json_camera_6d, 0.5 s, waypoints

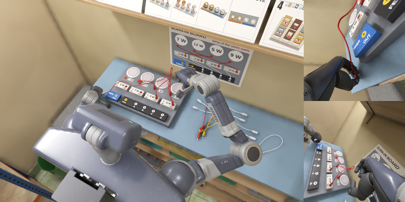R 138 -75 1105, -3 35 94, -46 -84 29, 13, tips 17 27 106, 18 66 107, 6 43 75, -10 40 66, -21 39 60. L -347 -17 1459, -36 38 85, -31 81 -49, 5, tips 15 -37 124, 24 -58 126, 6 -55 125, -10 -43 56, -22 -42 51. Base. Camera 1202, -9 -54 -83
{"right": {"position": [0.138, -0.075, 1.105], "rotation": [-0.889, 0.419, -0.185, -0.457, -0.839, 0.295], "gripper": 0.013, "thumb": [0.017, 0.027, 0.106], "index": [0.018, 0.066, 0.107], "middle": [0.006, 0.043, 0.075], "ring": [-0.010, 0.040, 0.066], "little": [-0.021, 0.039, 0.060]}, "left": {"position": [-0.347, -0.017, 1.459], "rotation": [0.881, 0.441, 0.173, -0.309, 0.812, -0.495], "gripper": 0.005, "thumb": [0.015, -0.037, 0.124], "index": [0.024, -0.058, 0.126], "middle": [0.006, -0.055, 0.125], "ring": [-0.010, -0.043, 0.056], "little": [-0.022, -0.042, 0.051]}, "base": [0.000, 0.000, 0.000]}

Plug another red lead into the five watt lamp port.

{"right": {"position": [0.138, -0.075, 1.105], "rotation": [-0.889, 0.419, -0.185, -0.457, -0.839, 0.294], "gripper": 0.013, "thumb": [0.017, 0.027, 0.106], "index": [0.017, 0.066, 0.108], "middle": [0.006, 0.044, 0.074], "ring": [-0.010, 0.041, 0.066], "little": [-0.021, 0.039, 0.060]}, "left": {"position": [-0.348, -0.019, 1.455], "rotation": [0.879, 0.443, 0.175, -0.310, 0.812, -0.495], "gripper": 0.017, "thumb": [0.015, -0.030, 0.124], "index": [0.024, -0.065, 0.125], "middle": [0.006, -0.064, 0.125], "ring": [-0.010, -0.043, 0.057], "little": [-0.021, -0.041, 0.051]}, "base": [0.000, 0.000, 0.000]}
